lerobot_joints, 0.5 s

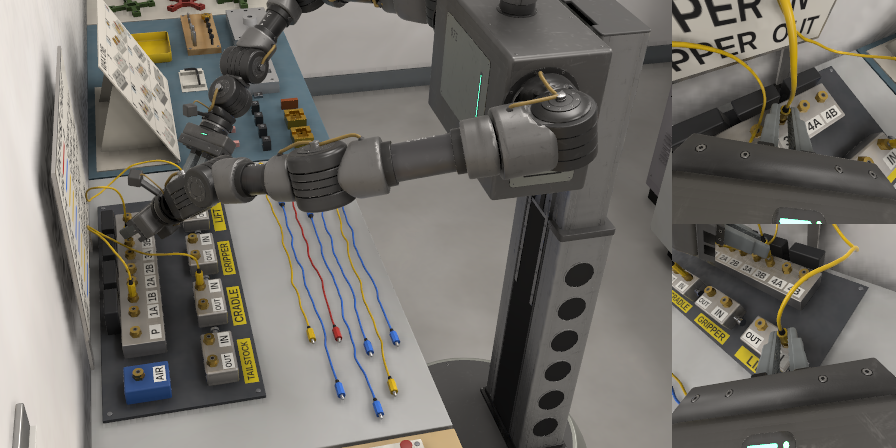R joints 80 53 -114 96 -8 -4 -99, 620 -267 78, 55 53 -64, 70 -71 1, 12. L joints 77 -9 -112 41 -19 -6 -77, 745 -123 80, 58 -49 -65, -64 -76 0, 12. Torso joints 757. Base. Camera 685 1341 1135, -19 -78 -59, -97 23 1
{"right_j1.pos": 79.9, "right_j2.pos": 53.2, "right_j3.pos": -114.2, "right_j4.pos": 96.1, "right_j5.pos": -8.5, "right_j6.pos": -4.0, "right_j7.pos": -99.2, "right_grip.pos": 11, "left_j1.pos": 77.2, "left_j2.pos": -9.1, "left_j3.pos": -111.7, "left_j4.pos": 40.9, "left_j5.pos": -19.4, "left_j6.pos": -6.3, "left_j7.pos": -76.6, "left_grip.pos": 11, "t1.pos": 757.1, "forward.pos": 0.0, "left.pos": 0.0, "turn_left.pos": 0.0}

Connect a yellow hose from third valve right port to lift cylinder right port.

{"right_j1.pos": 78.3, "right_j2.pos": 52.0, "right_j3.pos": -114.3, "right_j4.pos": 93.8, "right_j5.pos": -8.0, "right_j6.pos": -3.1, "right_j7.pos": -99.5, "right_grip.pos": 0, "left_j1.pos": 75.3, "left_j2.pos": -11.1, "left_j3.pos": -112.6, "left_j4.pos": 35.8, "left_j5.pos": -19.2, "left_j6.pos": -3.5, "left_j7.pos": -77.6, "left_grip.pos": 0, "t1.pos": 755.8, "forward.pos": -0.1, "left.pos": 0.0, "turn_left.pos": 0.0}
